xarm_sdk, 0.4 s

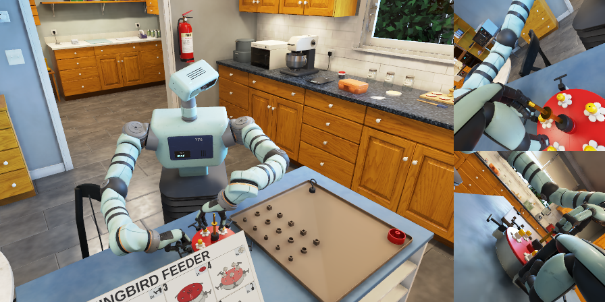R 602 -24 40, -15 40 -91, -32 85 42, 0, tips 18 37 68, 15 40 105, 5 37 63. L 596 67 119, 0 -1 -100, 35 94 -1, 36, tips 13 -15 104, 20 -64 105, 5 -64 105. Base. Camera 1341 47 752, -89 8 -45, 9 100 -1
right.set_servo_cartesian([601.9, -24.3, 40.5, 154.9, -0.2, -159.4])
right.set_gripper_position(0)
right.move_thumb(17.6, 37.2, 67.6)
right.move_index(14.7, 40.1, 104.5)
right.move_middle(4.9, 36.6, 62.9)
left.set_servo_cartesian([595.7, 67.1, 118.6, -179.6, 0.1, 159.5])
left.set_gripper_position(381)
left.move_thumb(12.7, -15.0, 104.2)
left.move_index(19.9, -63.7, 105.1)
left.move_middle(5.2, -63.8, 105.1)
base.move(0.0, 0.0, 0.0)

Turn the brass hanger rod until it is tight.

right.set_servo_cartesian([601.7, -24.3, 40.7, 154.9, -0.2, -159.4])
right.move_thumb(18.2, 37.2, 67.2)
right.move_index(14.6, 40.0, 105.2)
right.move_middle(4.9, 36.6, 62.8)
left.set_servo_cartesian([595.8, 67.4, 147.9, -179.6, 0.1, 159.5])
left.move_thumb(12.9, -14.9, 104.2)
left.move_index(19.9, -63.5, 105.2)
left.move_middle(5.1, -63.9, 105.0)
base.move(0.2, 0.0, 0.0)
